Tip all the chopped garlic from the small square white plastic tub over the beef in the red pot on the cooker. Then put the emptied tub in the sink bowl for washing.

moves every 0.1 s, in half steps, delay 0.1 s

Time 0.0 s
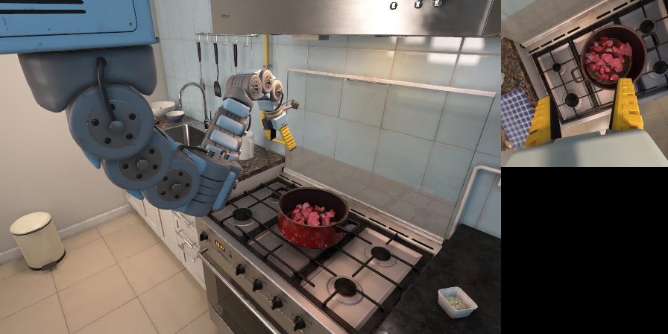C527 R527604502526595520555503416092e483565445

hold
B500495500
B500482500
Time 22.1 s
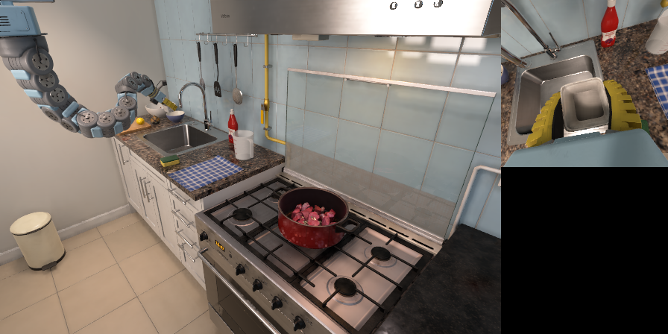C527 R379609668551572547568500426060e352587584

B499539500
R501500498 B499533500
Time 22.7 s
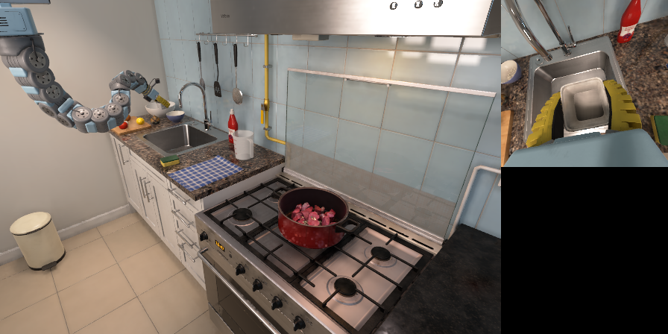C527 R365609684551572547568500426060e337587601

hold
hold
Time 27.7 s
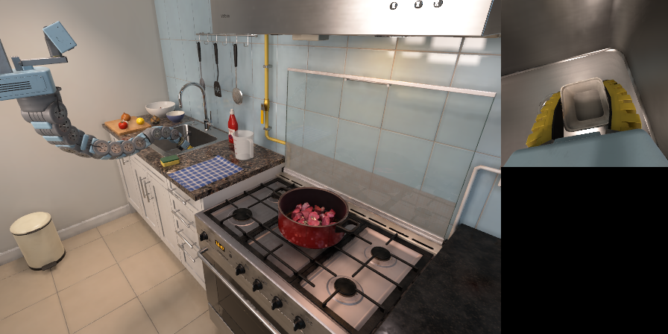C527 R395702709548576543567500426060e330655633

R539546542e525484557
R529544533e521474542
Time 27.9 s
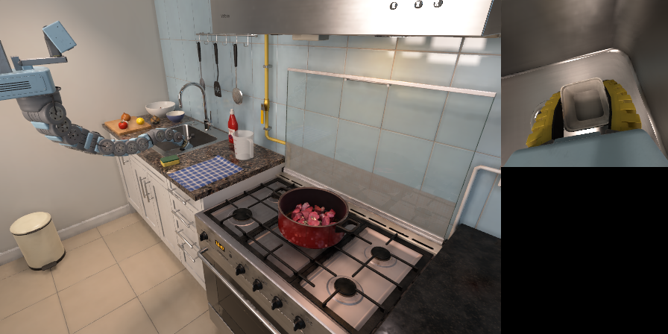C527 R400709715548576544567500426060e333654642

R515538514500498500500e519478526
R508526505e516486513
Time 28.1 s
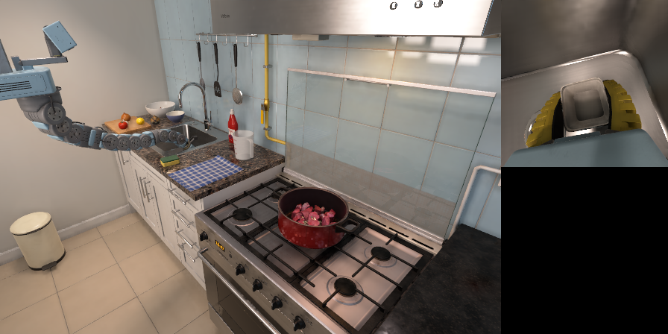C527 R401712717548576544568500426060e334652644

R505516503
R502510501
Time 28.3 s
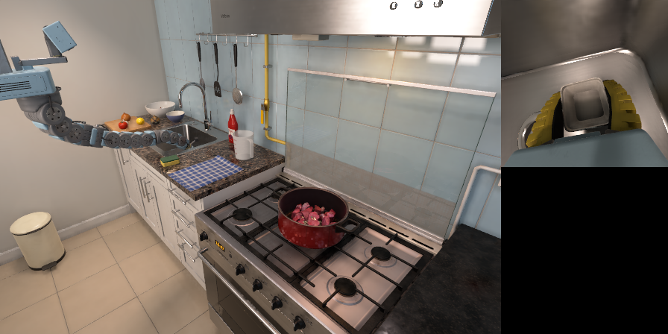C527 R402715717548576544568500427060e336651646

R501506503
hold
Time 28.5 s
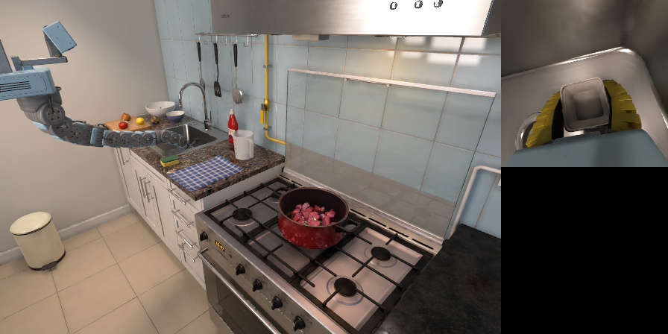C527 R403716717548576544568500427060e337650646

hold
hold
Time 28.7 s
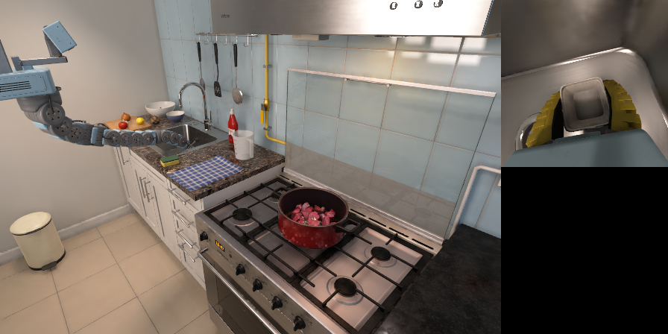C527 R403716717548576544568500427060e337649647

R498502499500500500522
hold
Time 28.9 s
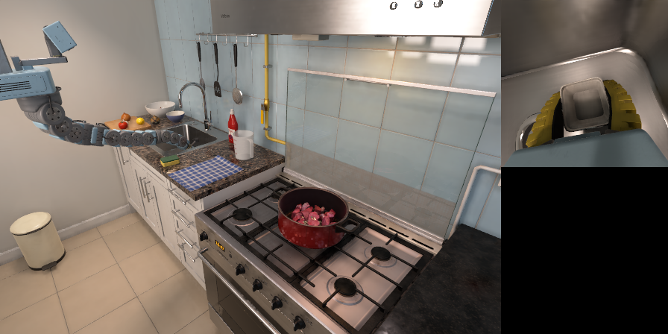C527 R403716717548576544568500427060e337649647

hold
hold
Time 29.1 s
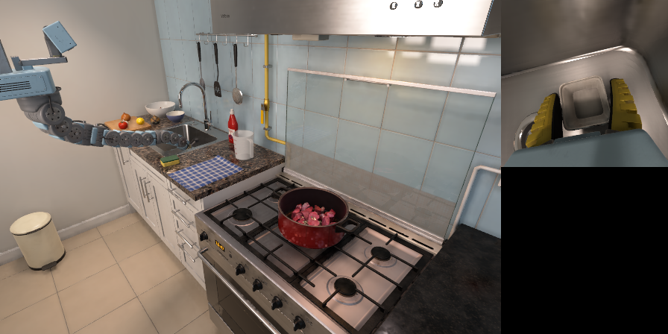C527 R402716717548576544568500427085e337650647

R500498500
R497492498
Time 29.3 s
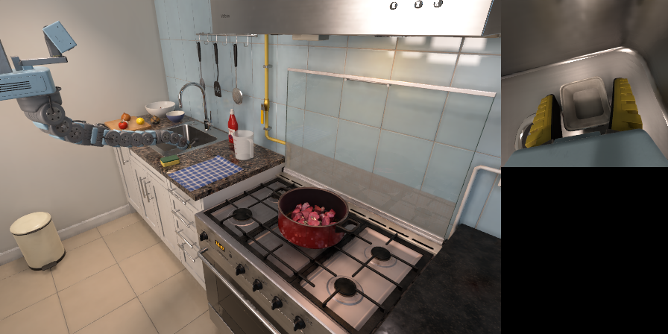C527 R402716717548576544568500427086e336650646

R493480493
R487466487
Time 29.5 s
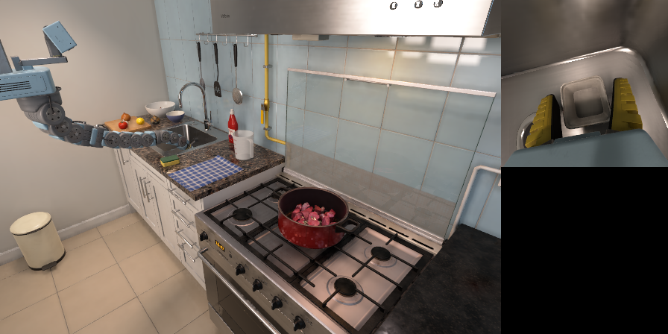C527 R402714716547576544568500427086e335653644

R481458481
R476448478e480514468
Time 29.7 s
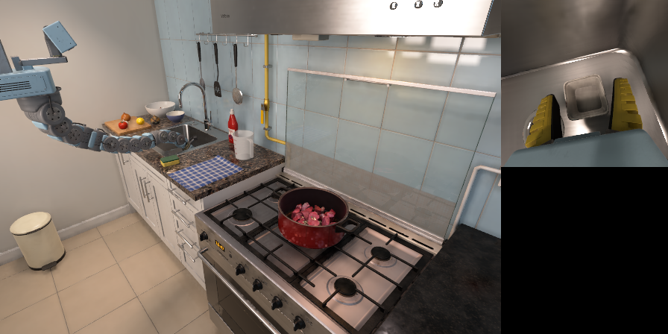C527 R399709714548576544568500427086e333656640

R471440474e485500464
R466426468
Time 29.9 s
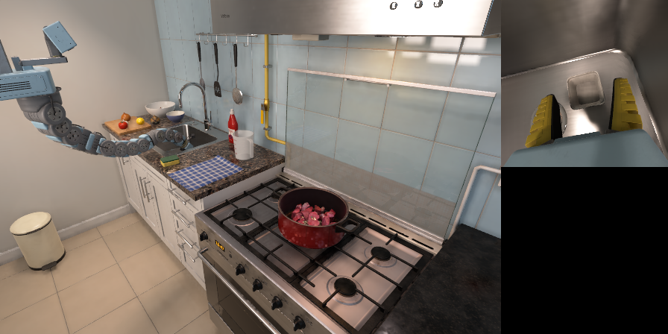C527 R397705712547576544568500427086e332657639

R463422462
R459420460
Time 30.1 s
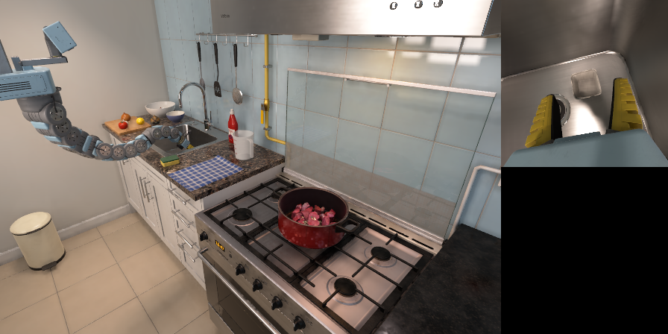C527 R393696708548576544568500427086e331657633

R454418461
R455418459e524440437
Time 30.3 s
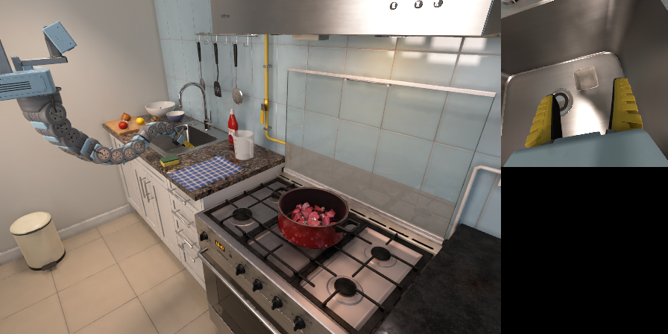C527 R386684702548575545568500427086e330656626

R456420457e532430440
R450408456
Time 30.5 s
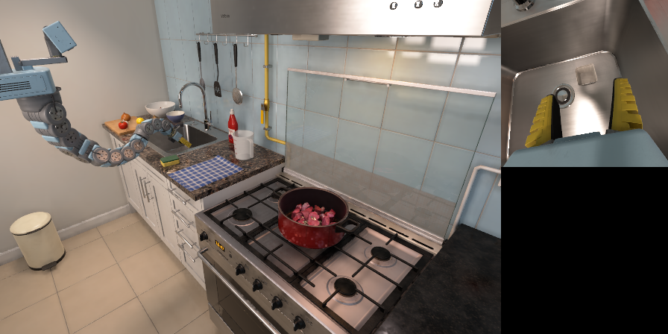C527 R384681700548576544568500427086e332655624

R452420460
R473448475e513464480
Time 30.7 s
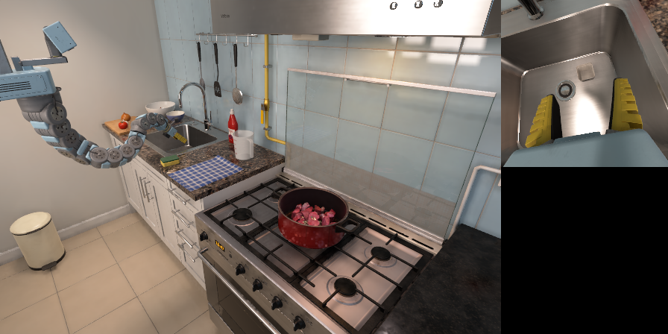C527 R378670694548575545568500427086e335648617

R487468487e509470487
R497484491
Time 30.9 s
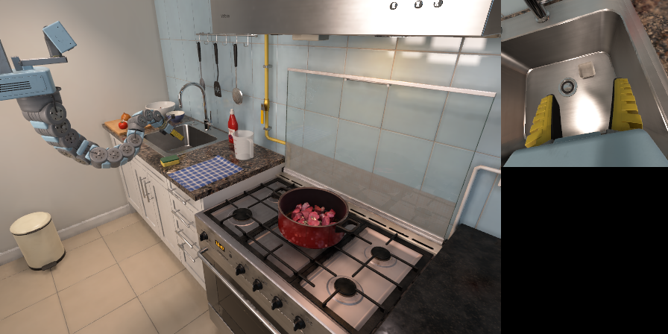C527 R375665692548575545568500427086e336644614

hold
R500498500
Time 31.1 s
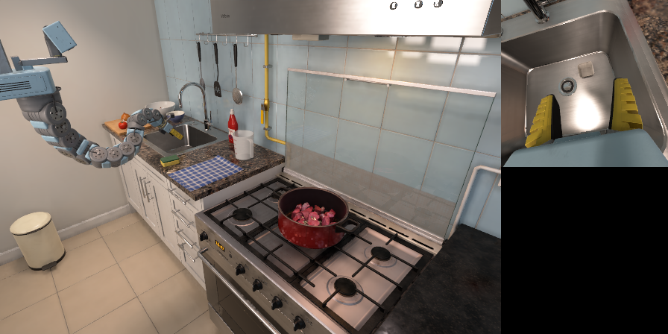C527 R375664691548576544568500427086e337642613

hold
hold
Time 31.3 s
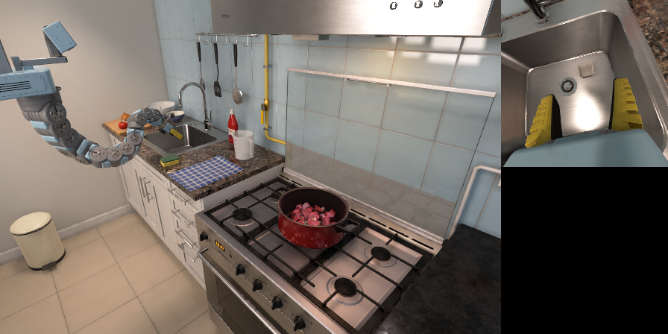C527 R375664691548576544568500427086e337642613

hold
hold
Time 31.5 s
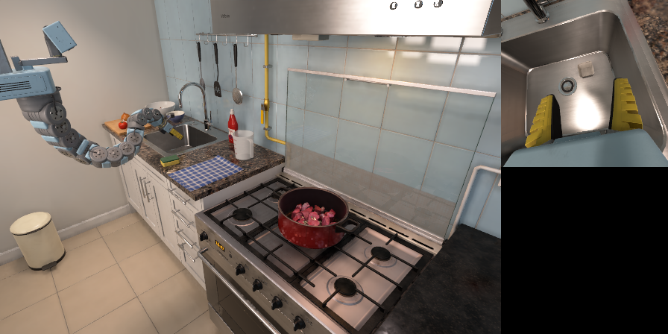C527 R375664691548576544568500427086e337642613

hold
hold
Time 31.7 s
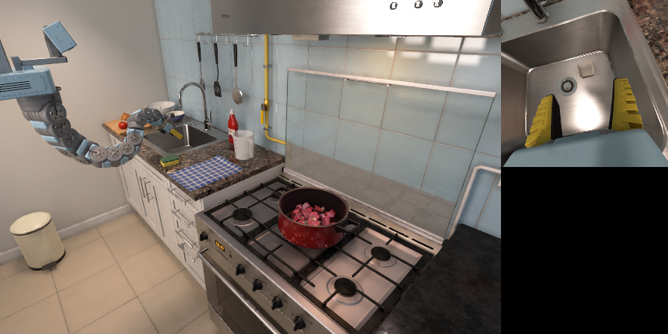C527 R375664691548576544568500427086e337642613

hold
hold
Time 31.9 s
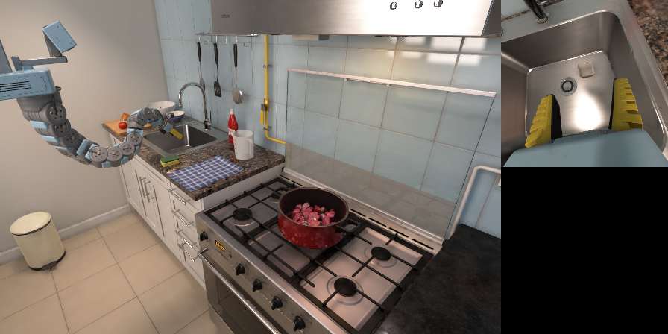C527 R375664691548576544568500427086e337642613

done
